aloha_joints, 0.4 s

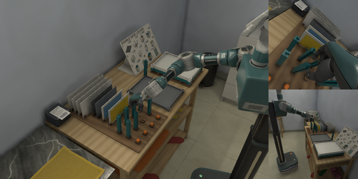R joints 67 17 -82 85 31 -88 88, 617 15 968, 0 0 -100, 93 -36 0, 24, tips 15 20 125, 15 74 125, 6 44 74, -10 40 66, -22 39 59. Torso joints 804. Base. Camera 373 1052 2010, 18 -74 -64, -97 -24 0
[1.169, 0.296, -1.430, 1.475, 0.542, -1.527, 1.543, 0.25, 0.015, 0.020, 0.125, 0.015, 0.074, 0.125, 0.006, 0.044, 0.074, -0.010, 0.040, 0.066, -0.022, 0.039, 0.059, 0.804, 0.000, 0.000, 0.000]

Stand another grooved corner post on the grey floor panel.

[1.123, 0.287, -1.446, 1.436, 0.493, -1.474, 1.560, 0.25, 0.015, 0.020, 0.124, 0.014, 0.073, 0.125, 0.006, 0.044, 0.074, -0.010, 0.040, 0.065, -0.021, 0.039, 0.059, 0.804, 0.000, 0.000, 0.000]
